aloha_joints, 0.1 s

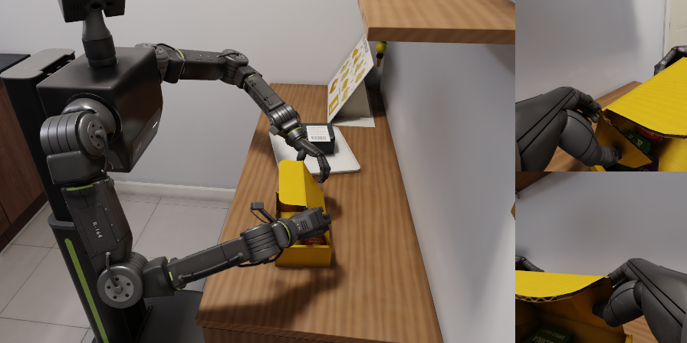R joints 12 21 -14 101 72 -39 1, 552 -78 149, 18 82 -55, 90 9 43, 1, tips 9 33 103, 17 45 104, 0 47 105, -10 47 99, -20 55 92. L joints 66 53 -88 105 53 -20 60, 540 89 138, 2 -58 -82, -94 27 -22, 46, tips 14 -10 104, 17 -69 105, 3 -69 105, -10 -69 102, -23 -71 91. Torso joints 752. Base. Camera 526 -858 801, -12 82 -56, 99 13 -2
[1.151, 0.928, -1.535, 1.840, 0.925, -0.347, 1.039, 0.57, 0.014, -0.010, 0.104, 0.017, -0.069, 0.105, 0.003, -0.069, 0.105, -0.010, -0.069, 0.102, -0.023, -0.071, 0.091, 0.217, 0.370, -0.250, 1.763, 1.248, -0.677, 0.025, 0.01, 0.009, 0.033, 0.103, 0.017, 0.045, 0.104, 0.000, 0.047, 0.105, -0.010, 0.047, 0.099, -0.020, 0.055, 0.092, 0.752, 0.000, 0.000, 0.000]

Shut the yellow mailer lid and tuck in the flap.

[0.972, 0.936, -1.393, 1.903, 0.608, -0.387, 1.166, 0.53, 0.015, -0.014, 0.104, 0.018, -0.069, 0.105, 0.003, -0.069, 0.105, -0.010, -0.069, 0.102, -0.023, -0.071, 0.091, 0.140, 0.360, -0.234, 1.748, 1.491, -0.601, -0.376, 0.00, 0.013, 0.063, 0.087, 0.016, 0.024, 0.092, 0.004, 0.036, 0.100, -0.010, 0.043, 0.097, -0.023, 0.062, 0.092, 0.752, 0.000, 0.000, 0.000]
